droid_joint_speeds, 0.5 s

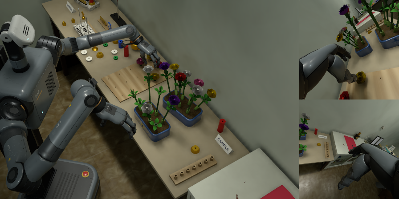R joints 68 74 -24 110 -103 100 -135, 500 -176 1260, 0 0 -100, 100 0 0, 96, tips 17 -13 122, 29 106 123, 6 107 125, -18 107 121. L joints -9 48 27 89 90 -63 -52, 491 555 911, 29 -14 -95, -86 39 -32, 60, tips 17 -8 123, 27 -85 125, 6 -85 124, -13 -40 66. Torso joints 696. Base. Camera 758 -931 2333, -12 64 -76, 98 19 1

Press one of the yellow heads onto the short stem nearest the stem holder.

[0.00, 0.00, 0.00, 0.00, 0.00, 0.00, 0.00, 0.00, 0.000, 0.000, 0.000, 0.000, 0.000, 0.000, 0.000, 0.000, 0.000, 0.000, 0.000, 0.000, 0.18, -0.08, -0.11, -0.38, 0.01, 0.04, -0.31, 0.37, 0.000, 0.000, 0.000, 0.000, 0.000, 0.000, 0.000, 0.000, 0.000, 0.000, 0.000, 0.000, 0.000, 0.000, 0.000, 0.000]
